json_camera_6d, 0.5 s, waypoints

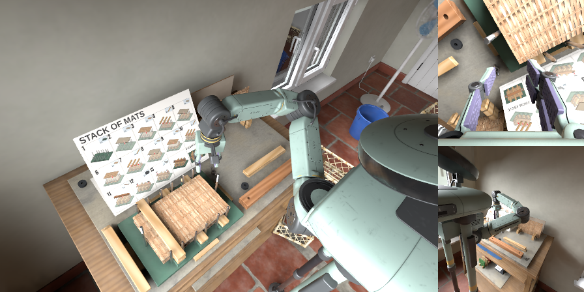R -40 59 893, -11 60 79, -98 9 -20, 50. Base. Camera 891, 11 -65 -76
{"arm": {"position": [-0.040, 0.059, 0.893], "rotation": [0.191, 0.794, -0.578, -0.976, 0.088, -0.201], "gripper": 0.050}, "base": [0.000, 0.000, 0.000]}

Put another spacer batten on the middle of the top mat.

{"arm": {"position": [0.086, 0.036, 0.987], "rotation": [-0.381, 0.706, -0.597, -0.923, -0.335, 0.192], "gripper": 0.050}, "base": [0.000, 0.000, 0.000]}
